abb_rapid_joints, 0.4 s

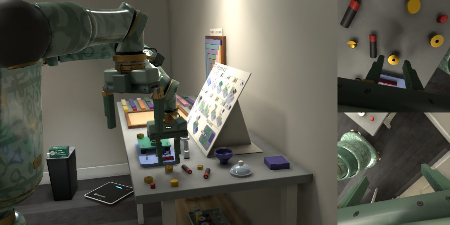R joints 112 43 -94 114 136 -110 43, 444 -173 216, 0 0 -100, 89 -46 0, 110. L joints 101 19 -115 88 114 -78 13, 508 85 36, 0 0 -100, -97 -22 0, 40. Torso joints 288. Base. Camera 533 -935 414, -2 97 -22, 100 0 -5
T_ROB_R: MoveAbsJ [112.1,43.1,-94.4,113.9,135.8,-110.2,43.1], vmax, fine, tool0;
T_ROB_R: g_MoveTo 110.0;
T_ROB_L: MoveAbsJ [101.0,19.0,-114.9,88.2,114.0,-77.6,13.3], vmax, fine, tool0;
T_ROB_L: g_MoveTo 39.7;
Set_torso [287.5];
Set_base [0.0,0.0,0.0];

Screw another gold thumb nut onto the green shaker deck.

T_ROB_R: MoveAbsJ [112.0,43.1,-94.4,113.9,135.7,-110.1,43.1], vmax, fine, tool0;
T_ROB_L: MoveAbsJ [99.2,18.4,-116.0,86.8,112.1,-75.4,12.3], vmax, fine, tool0;
